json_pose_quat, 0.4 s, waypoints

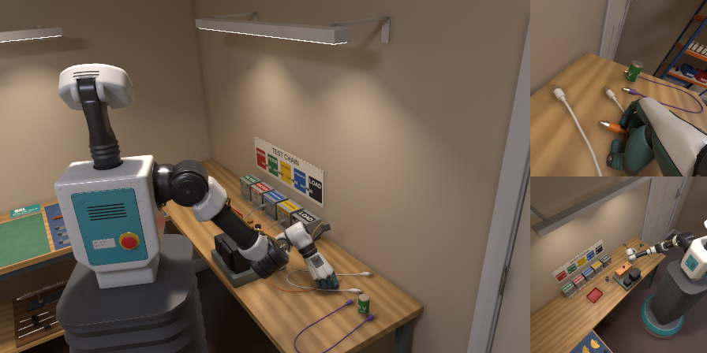R 211 -614 -3, 8 -29 -95, -96 -28 0, 14, tips 17 26 106, 17 67 108, 7 44 74, -10 40 66, -22 39 60. Base. Camera -981 -287 997, 91 -9 -41, -12 -99 -6
{"arm": {"position": [0.211, -0.614, -0.003], "rotation": [0.094, 0.790, -0.593, 0.123], "gripper": 0.014, "thumb": [0.017, 0.026, 0.106], "index": [0.017, 0.067, 0.108], "middle": [0.007, 0.044, 0.074], "ring": [-0.010, 0.040, 0.066], "little": [-0.022, 0.039, 0.060]}, "base": [0.000, 0.000, 0.000]}

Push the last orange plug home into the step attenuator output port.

{"arm": {"position": [0.210, -0.620, -0.007], "rotation": [0.090, 0.808, -0.569, 0.125], "index": [0.017, 0.068, 0.108], "ring": [-0.010, 0.040, 0.065], "little": [-0.021, 0.039, 0.059]}}
